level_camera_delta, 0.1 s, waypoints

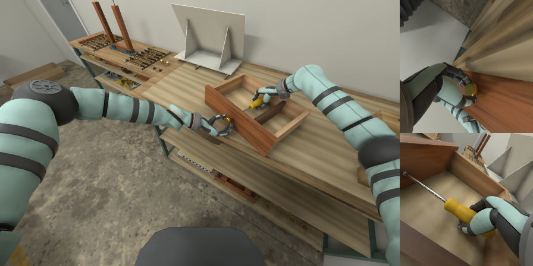R 253 425 469, -18 97 -13, -56 0 83, 0, tips 12 32 104, 17 45 104, 4 41 103. L 102 402 361, 82 0 58, -49 -52 69, 26, tips 10 -20 104, 20 -58 106, 5 -58 105. Base. Head 0 42. Camera 464, 0 80 60, 100 0 0

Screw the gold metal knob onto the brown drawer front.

R500500501500500500500t503515495i500489496m500500500 L500501499498500500503t501502500i500499500m500498500 B500500501 E501500
